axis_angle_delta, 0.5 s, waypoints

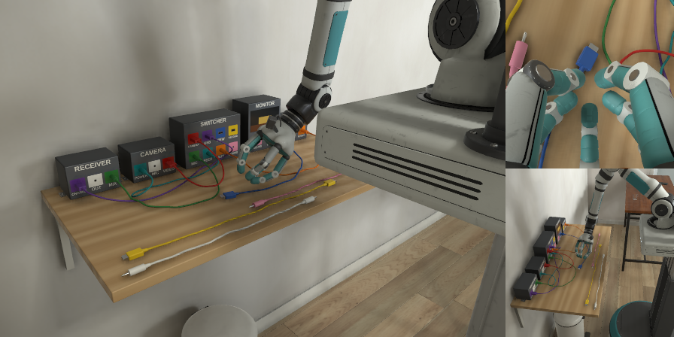R 514 43 971, 16 69 -71, 88 -43 -22, 27, tips 0 -21 146, 20 -6 146, 13 17 147, -13 17 147, -20 -6 147. Base. Camera -161 588 1336, 71 -59 -38, -63 -77 1

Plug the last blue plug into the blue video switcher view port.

position: 0.0 0.4 -0.3; rotation: 0.14 0.24 0.96 0.4; gripper: 2.7; thumb: 0.0 0.0 0.0; index: 0.0 0.0 0.0; middle: 0.0 0.0 0.0; ring: 0.0 0.0 0.0; little: -0.1 0.0 0.0
base: 0.0 0.0 0.0
